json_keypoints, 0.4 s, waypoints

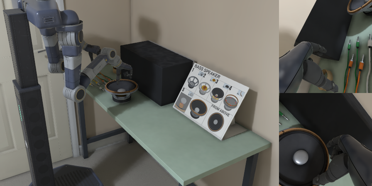R 445 -64 155, 6 -2 -100, 97 25 6, 65, tips 15 -7 124, 15 101 125, 6 44 74, -10 40 65, -22 40 58. L 459 335 152, 42 0 -91, -64 71 -30, 94, tips 15 8 124, 24 -101 125, 6 -101 125, -10 -40 66, -22 -39 59. Base. Camera -397 -1645 930, 46 77 -44, 86 -52 0
{"right": {"points": [437.9, -61.7, 274.7, 404.6, -74.4, 152.6, 486.2, -53.1, 157.3], "thumb": [15.1, -7.1, 123.9], "index": [15.4, 101.1, 124.5], "middle": [6.1, 43.8, 73.8], "ring": [-10.0, 40.0, 65.2], "little": [-22.0, 40.2, 57.8]}, "left": {"points": [408.9, 334.9, 260.9, 422.4, 374.9, 135.0, 495.5, 294.7, 168.7], "thumb": [15.1, 7.8, 124.3], "index": [24.2, -101.2, 125.5], "middle": [6.1, -100.6, 125.4], "ring": [-10.0, -40.3, 66.0], "little": [-21.5, -39.0, 59.3]}, "base": [0.0, 0.0, 0.000]}

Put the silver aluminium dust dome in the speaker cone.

{"right": {"points": [416.2, -158.7, 284.1, 403.9, -184.1, 158.9, 483.0, -141.2, 175.8], "thumb": [15.7, -12.0, 122.7], "index": [14.8, 106.0, 123.4], "middle": [6.1, 43.8, 73.6], "ring": [-10.1, 40.2, 65.5], "little": [-21.5, 39.1, 59.1]}, "left": {"points": [408.8, 334.1, 261.3, 422.3, 374.0, 135.5, 495.3, 294.0, 169.0], "thumb": [15.2, 7.8, 124.3], "middle": [6.0, -101.1, 125.4], "ring": [-10.1, -40.4, 65.4], "little": [-20.8, -39.3, 58.6]}}
